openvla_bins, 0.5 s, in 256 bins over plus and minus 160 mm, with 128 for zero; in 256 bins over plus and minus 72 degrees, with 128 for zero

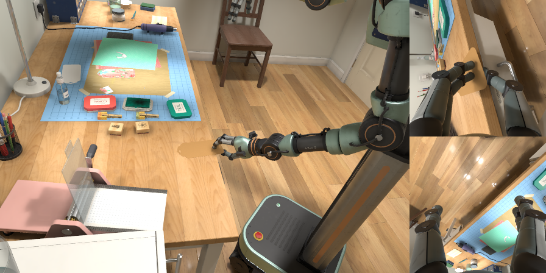R 159 -544 1327, -13 75 65, -57 48 -67, 126, tips 0 -75 146, 12 74 147, -12 74 147. L 54 44 1126, -74 4 67, 43 80 43, 8, tips 0 13 146, 12 -13 147, -12 -13 147. Camera 1508, 13 -75 -65

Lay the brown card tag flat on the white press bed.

128 128 128 128 128 128 255 128 128 128 128 128 128 128 128 128 128 126 128 127 108 130 0 128 122 128 128 133 128 128 134 128
